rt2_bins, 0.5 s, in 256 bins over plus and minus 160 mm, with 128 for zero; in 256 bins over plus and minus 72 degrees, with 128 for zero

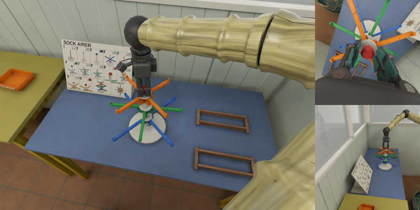R 694 -143 1059, 0 0 -100, 95 32 0, 44. Camera 273 -302 1552, 58 14 -80, 25 -97 1

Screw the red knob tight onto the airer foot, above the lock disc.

0 128 127 128 128 128 227 154
